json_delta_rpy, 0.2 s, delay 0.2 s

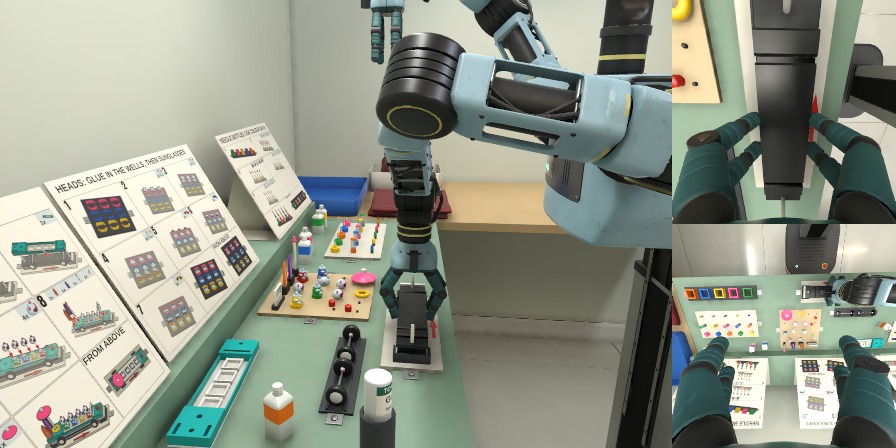R 412 -237 498, 0 0 -100, 0 100 0, 112, tips 19 -66 131, 19 66 131, -19 66 131, -19 -66 131. L 345 -19 48, 0 0 -100, -100 -2 0, 47, tips 19 32 131, 19 -31 131, -19 -31 131, -19 32 131. Base. Camera 345 814 450, 16 -95 -28, -99 -16 -1

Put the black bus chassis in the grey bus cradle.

{"left": {"position": {"x": 1.2, "y": -1.7, "z": 0.2}, "rotation": {"roll": -1.2, "pitch": -0.2, "yaw": 0.0}, "grip": 0.29}}
